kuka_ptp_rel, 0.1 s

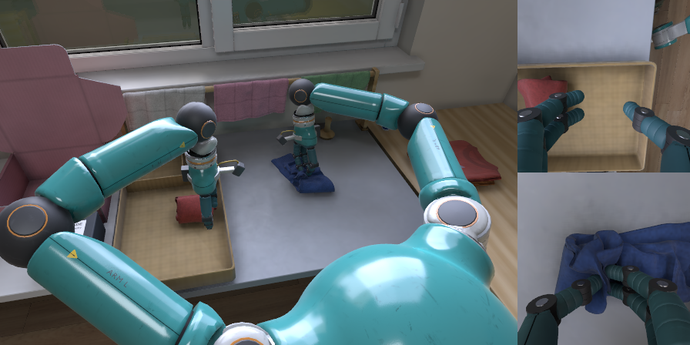R joints 116 69 -69 85 107 -105 55, 539 -237 35, -27 3 -96, 95 -16 -27, 1, tips 0 -9 142, 12 9 144, -12 10 145. L joints 147 68 -85 112 -63 92 -130, 452 114 138, 0 0 -100, -90 43 0, 45, tips 0 31 146, 12 -30 147, -12 -30 147. Torso joints 263. Base. Camera -66 301 721, 64 -39 -65, -52 -85 0

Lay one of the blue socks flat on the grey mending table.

R: PTP_REL {A1 0.39, A2 0.09, A3 -0.71, A4 -0.01, A5 0.29, A6 0.33, A7 -0.12}
R: GRIP(0.0)
L: PTP_REL {A1 -0.10, A2 0.00, A3 -0.04, A4 0.05, A5 -0.07, A6 -0.09, A7 0.00}
L: GRIP(45.0)
